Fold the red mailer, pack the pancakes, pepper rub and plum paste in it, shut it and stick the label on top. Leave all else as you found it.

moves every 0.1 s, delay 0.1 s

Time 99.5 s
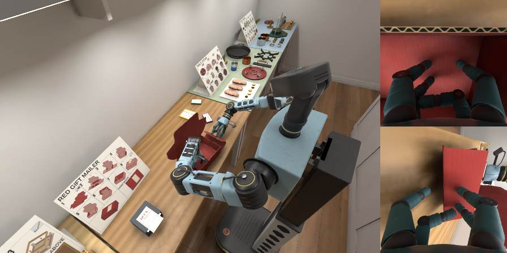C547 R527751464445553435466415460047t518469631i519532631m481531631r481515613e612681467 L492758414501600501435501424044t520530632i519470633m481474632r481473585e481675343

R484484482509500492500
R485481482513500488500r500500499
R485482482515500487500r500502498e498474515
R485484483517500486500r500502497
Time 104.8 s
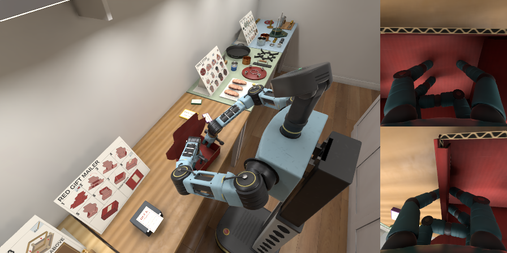C547 R514750450488595528434513426007t518495627i519518631m481515627r481525581e582669467 L491758414500600501435501424042t519531632i519473632m481476632r481473585e481675344

R498515495505503493500 Li500493498m500493498
R498514496507504492500 Li500494498m500494498
R498514495507504492500 Li500494497
R498514496505503493500 Li500493498m500493498
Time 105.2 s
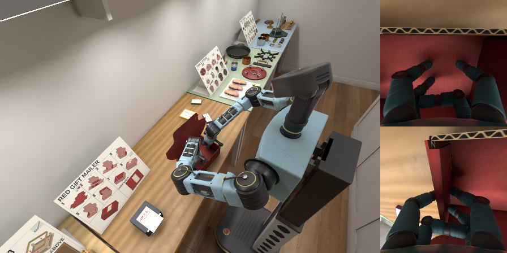C547 R514751450494593535433522429007t517494627i519518631m481515627r481524581e578670464 L491758414500600500435499424043t519529631i519470630m481473630r481473585e481675344

R498514496 Li500495499m500493499
Li500500501m500493500
Li500503502m500500502
Lm500504502
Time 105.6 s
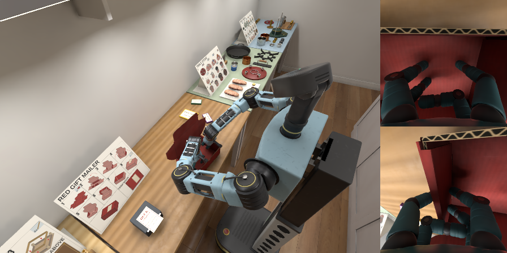C547 R514751450497592539433527431008t517494628i519518631m481514627r481524581e576670463 L491758414499600498435498424048t519529631i519465630m481466630r481473585e481675345

R499513497 Li500505502m500508502
R499510497497500500500 L498508499i500507502m500508502
R499507498494499502500 L499507499i500508502m500509501
R500504498492498504500 L499507499i500509501m500510500
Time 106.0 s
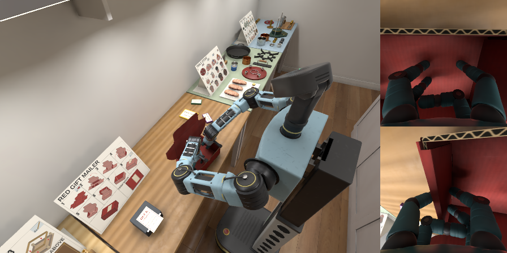C547 R514751450496593537433525430008t517494628i519518631m481514627r481524582e577670464 L492758414500600500435500424047t519531632i519468632m481469632r481473585e481675344

R500501498491498505500 L499506499m500512499
R500500498 Li500507499m500512498
hold
Rm500490496r500500501 Li500497498m500493499
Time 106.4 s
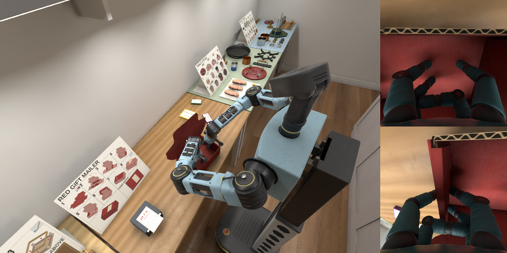C547 R514750450490595529434516426007t518494628i519518631m481514627r481526584e582670467 L492758415501600500435501424043t519531632i519471632m481479631r481473585e481675344

Li500494497m500492500
Ri500499500
Rt500497500i500509501m500508500 Li500495499m500493501
Rt500487500i500511501m500507499 Li500500501m500491501
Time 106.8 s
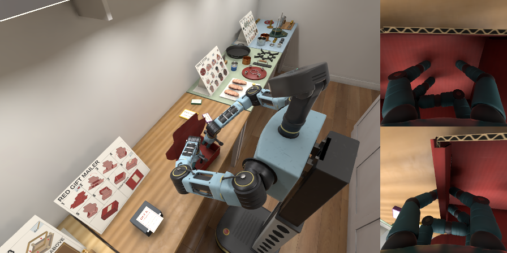C547 R514750450490595529434516426007t518494628i519518631m481515627r481526584e582669467 L491758414500600499435499424046t519529631i519467629m481475630r481473585e481675344

R500501498499501500500t500489498i500511500m500506498 Li500502502m500488501
Rt500490497i500509500m500508499
Rt500489500m500509500
Rt500493502i500503500
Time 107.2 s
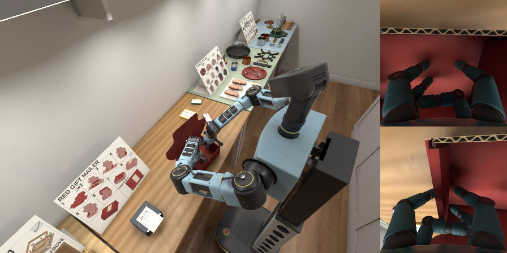C547 R514750449490595529434515427031t518482626i519529631m481523626r481526584e582670467 L491758414500600499435499424045t519528631i519468631m481468631r481473585e481675344

Rt500496503m500504501 Li500502500m500508500
Rt500500502 Li500503501m500512500
Lm500513499
Rt500501500 Lm500513498
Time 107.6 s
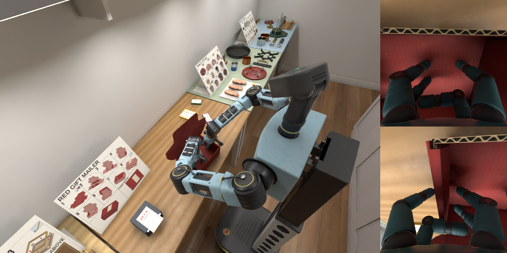C547 R514750449490595529434515427038t518477629i519531631m481528627r481526584e582670467 L491758414500600500435500424044t519530632i519469631m481470631r481473585e481675344

Li500502500m500512498
Li500501500m500499500
hold
hold
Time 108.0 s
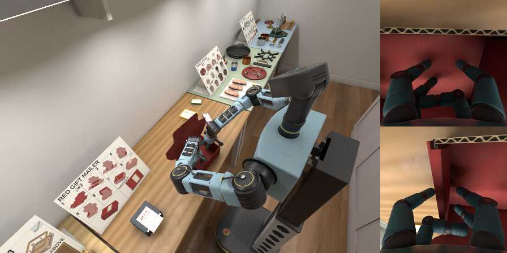C547 R514750449490595529433515427037t518478629i519531631m481528627r481526583e582670467 L491758414500600500435500424044t519530632i519469631m481479630r481473585e481675344

R501487499496500500500e504491506 L498485498
R502474498491499500500e511485511 L497465498
R502462498488498501500t500498501m500500501e515480514 L496446498i500499500m500496501
R505460497487498500500t501496502m500500503 L496440496
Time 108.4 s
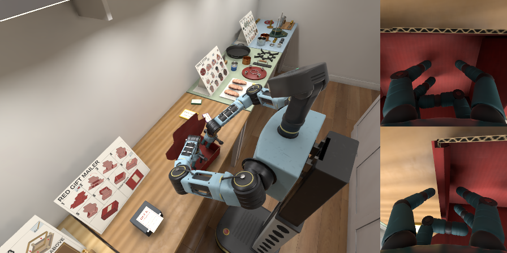C547 R514745449490597523434511426037t518478629i519531631m481528627r481526584e585666470 L490752414500600500435500424042t519528632i519470631m481476631r481473585e478671342

R509462500489499500500t501496502m500499503 L493446488e484473485
R514466502490499498500t501496502m500500503 L488454479m500498500
R521472506492500497500 L482465466
R527477508494500495500 L478472456
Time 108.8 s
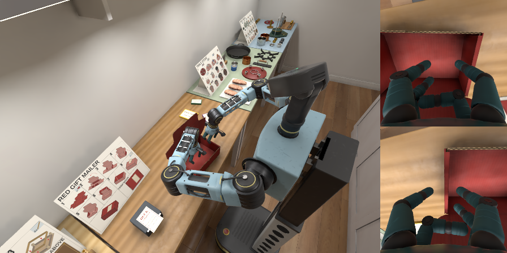C547 R518733449490599509435501424042t519473631i519531631m481528630r481526584e593660474 L488734410499600501435500424043t519528632i519469631m481472631r481473585e472662334

R530479509495500495500 L476477449
R532480509496500494500 L476479447
R532480510496500494500 L476480447
R531481510496500495500 L477481450
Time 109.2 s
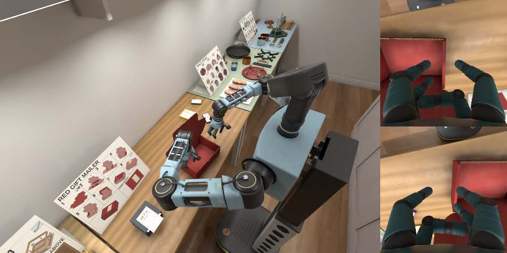C547 R528725452496600504435500424043t519472631i519531631m481529631r481526584e602656476 L479725393500600501435500424043t519528632i519469631m481472631r481473585e468658315

R522487507497500496500 L484486464
hold
R503498501 L498497494
hold
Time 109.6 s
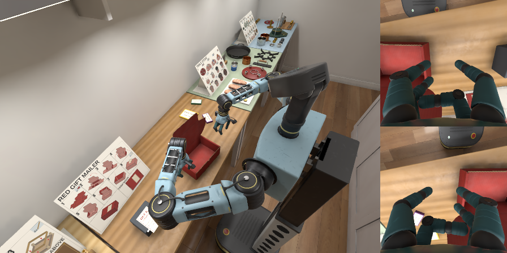C547 R535721454499600500435500424043t519472631i519531631m481529631r481526584e607655477 L474721382500600501435500424043t519528632i519469631m481472631r481473585e469656306

hold
hold
hold
R502499499 L501500498
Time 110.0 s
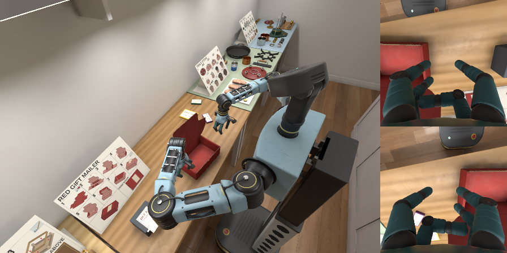C547 R535721454500600500435500424043t519472631i519531631m481529631r481526584e607655477 L474721382500600500435500424043t519528632i519469631m481472631r481473585e469655306

R503499499 L501500498
R503499499 L501500498
hold
hold
